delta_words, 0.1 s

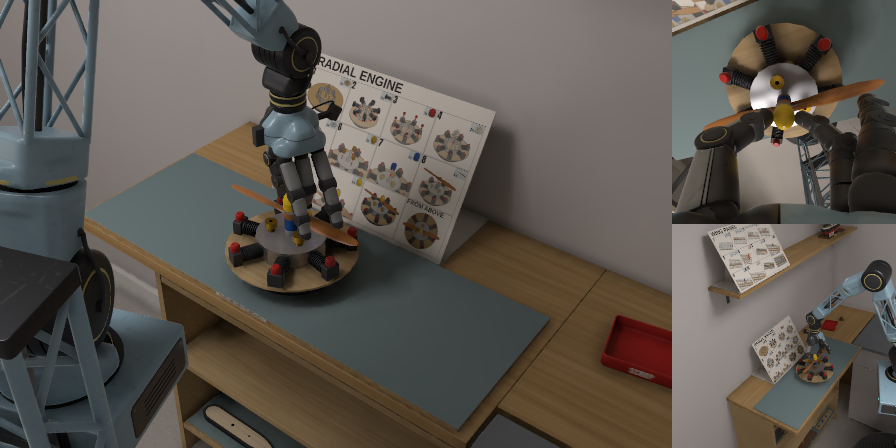R -70 778 1156, 0 100 0, 53 0 -85, 27, tips 0 -26 176, 30 101 174, 0 24 178, -30 98 176. Base. Camera 1844, 1 59 81, 100 -1 0

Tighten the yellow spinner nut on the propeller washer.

R up 1 tipaway 0 open 5t500496500i500499500m500503500r500500500
